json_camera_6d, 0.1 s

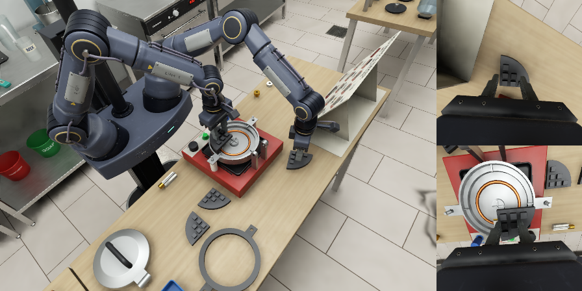R 5 -43 941, 13 61 78, -66 64 -39, 35. L 291 22 975, 12 61 78, -33 77 -55, 46. Base. Camera 1692, -12 -61 -78
{"right": {"position": [0.005, -0.043, 0.941], "rotation": [0.741, 0.461, -0.489, -0.658, 0.643, -0.391], "gripper": 0.035}, "left": {"position": [0.291, 0.022, 0.975], "rotation": [0.937, 0.193, -0.291, -0.329, 0.767, -0.551], "gripper": 0.046}, "base": [0.000, 0.000, 0.000]}

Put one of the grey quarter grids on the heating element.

{"right": {"position": [0.005, -0.042, 0.942], "rotation": [0.741, 0.461, -0.489, -0.658, 0.643, -0.391], "gripper": 0.000}, "left": {"position": [0.291, 0.021, 0.975], "rotation": [0.937, 0.193, -0.291, -0.329, 0.767, -0.551], "gripper": 0.046}, "base": [0.000, 0.000, 0.000]}
